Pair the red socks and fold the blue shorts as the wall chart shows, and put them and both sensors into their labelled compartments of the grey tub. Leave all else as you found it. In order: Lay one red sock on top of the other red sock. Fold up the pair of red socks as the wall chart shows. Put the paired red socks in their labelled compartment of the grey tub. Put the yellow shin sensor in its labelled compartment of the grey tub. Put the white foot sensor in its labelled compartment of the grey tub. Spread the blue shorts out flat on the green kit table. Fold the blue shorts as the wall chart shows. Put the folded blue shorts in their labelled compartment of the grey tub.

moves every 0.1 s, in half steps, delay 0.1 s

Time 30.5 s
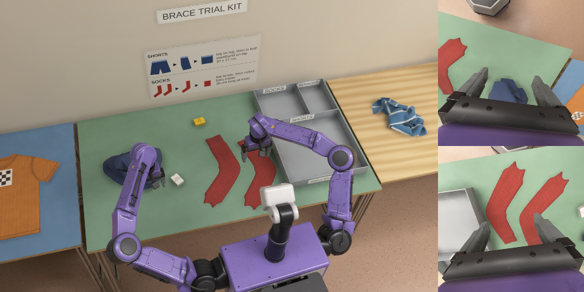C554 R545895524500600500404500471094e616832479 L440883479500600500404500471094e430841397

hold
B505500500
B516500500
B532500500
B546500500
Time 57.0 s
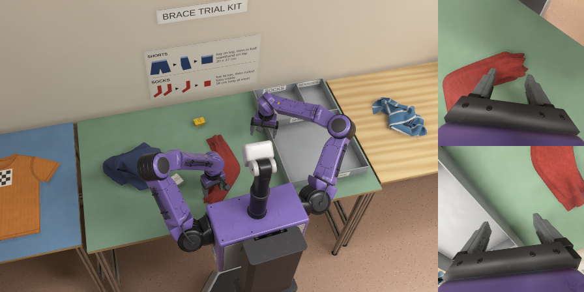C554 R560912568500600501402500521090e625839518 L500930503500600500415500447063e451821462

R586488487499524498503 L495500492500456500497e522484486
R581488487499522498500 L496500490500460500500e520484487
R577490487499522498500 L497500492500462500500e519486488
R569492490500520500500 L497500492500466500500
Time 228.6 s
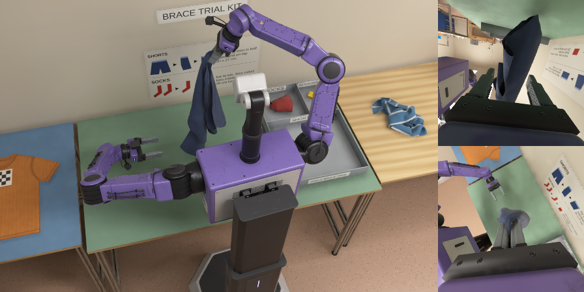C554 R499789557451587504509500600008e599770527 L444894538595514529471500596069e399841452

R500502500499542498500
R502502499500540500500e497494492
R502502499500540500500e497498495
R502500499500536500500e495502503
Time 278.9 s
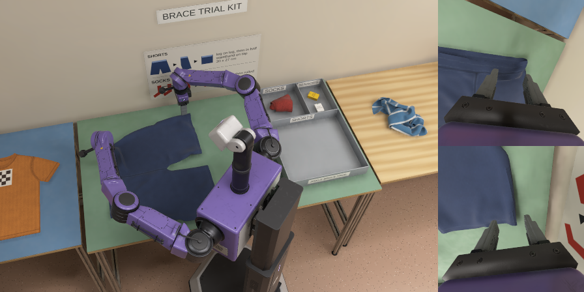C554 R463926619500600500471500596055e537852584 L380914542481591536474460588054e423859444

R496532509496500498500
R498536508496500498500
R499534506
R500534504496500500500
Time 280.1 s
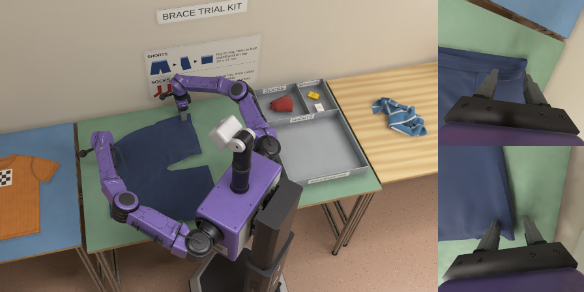C554 R462941621502600494471507595049e531861584 L380914542481591536474460588054e423859444

hold
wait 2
R500502500
R499504498
R499506498
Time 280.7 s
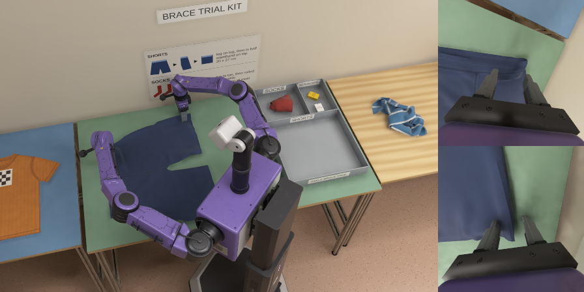C554 R462942620502600494471507595049e531861585 L380914542481591536474460588054e423859444

R499508498
R500508500
R502508499
R502508499
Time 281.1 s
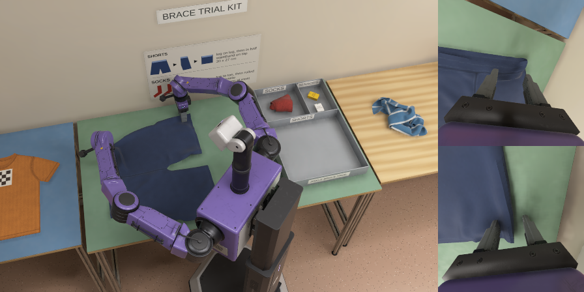C554 R462943620502600494471507595049e531862585 L380914542481591536474460588054e423859444

R502508499
R500508500499500498500
hold
hold
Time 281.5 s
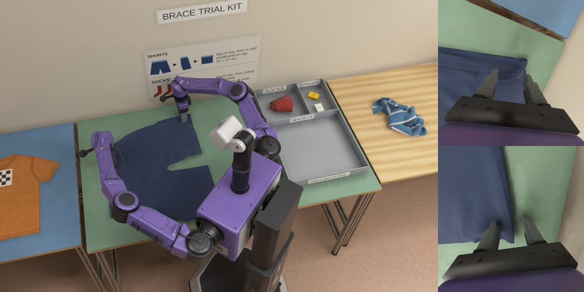C554 R462943620502600494471506595049e531862585 L381914542481591536474460588054e423859444

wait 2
R502508496
R501508494497500499495
R503508493
R504508491496500498495
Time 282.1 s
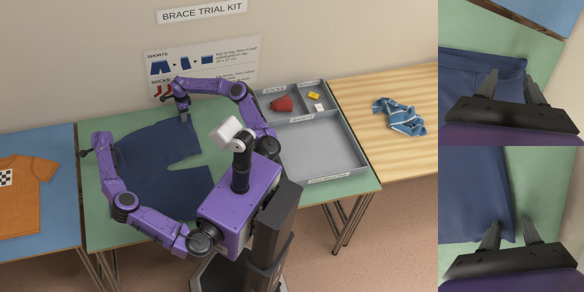C554 R462943620502600494471506595044e531862585 L381914542481591536474460588054e423859445

R504508488
R505508485494500499494
R505508485493500497500
R505506485492500498494
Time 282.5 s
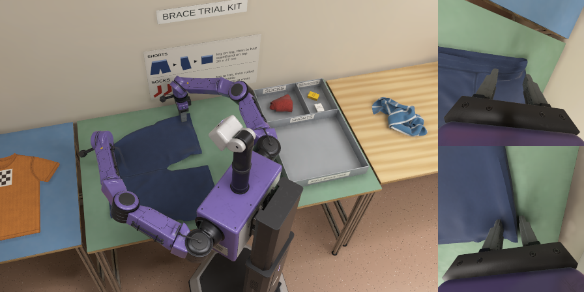C554 R463944620502600494471507596036e531862585 L380914542481591536474460588054e423859445

R505508485
R505508485492500498490
R505508485491500496490
R506506487491500496497
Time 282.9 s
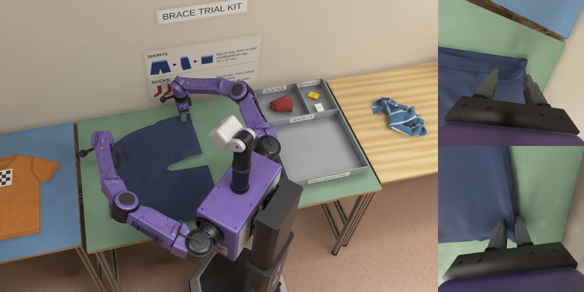C554 R463943618502600491471509595022e531862585 L380914542481591536474460588054e423859444

R505508485490500495500
R506508487488500496493
R505508485485500495500
R504506488485500495493
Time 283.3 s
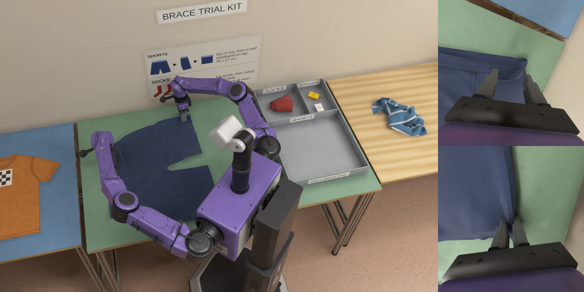C554 R463943617504599487471514595014e530862584 L380914542481591536474460588054e423859444

R504508488488500496493
R503506493493500497495
hold
hold
